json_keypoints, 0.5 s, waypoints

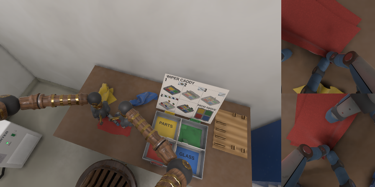R 546 -77 26, 0 0 -100, 97 -24 0, 0, tips 0 -9 179, 115 0 177, 0 9 178, -124 0 174. L 544 119 24, 0 1 -100, -97 26 0, 0, tips 0 8 179, 129 0 171, 0 -9 179, -121 0 176. Base. Camera 257 -259 1090, 45 15 -88, 31 -95 0
{"right": {"points": [546.1, -76.3, 145.8, 535.8, -74.1, 25.8, 555.2, -78.9, 25.8], "thumb": [0.0, -9.3, 178.8], "index": [115.5, -0.2, 177.2], "middle": [-0.2, 8.9, 178.5], "ring": [-123.6, 0.0, 174.4]}, "left": {"points": [544.8, 118.3, 144.5, 534.8, 121.8, 24.5, 554.1, 116.7, 24.4], "thumb": [0.0, 8.5, 178.9], "index": [129.3, 0.0, 170.9], "middle": [-0.2, -9.3, 178.9], "ring": [-120.7, 0.0, 175.5]}, "base": [0.0, 0.0, 0.000]}

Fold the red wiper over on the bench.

{"right": {"points": [546.3, -76.0, 146.6, 536.4, -73.7, 26.6, 555.8, -78.6, 26.6], "thumb": [0.0, 0.8, 169.8], "index": [130.5, -0.2, 169.2], "middle": [-0.2, -8.1, 164.5], "ring": [-130.6, 0.0, 169.9]}, "left": {"points": [546.3, 119.0, 146.5, 536.7, 122.4, 26.5, 556.0, 117.3, 26.5], "thumb": [0.0, -1.5, 168.9], "index": [137.3, 0.0, 164.9], "middle": [-0.2, 8.7, 163.9], "ring": [-132.7, 0.0, 168.5]}, "base": [0.0, 0.2, 0.000]}
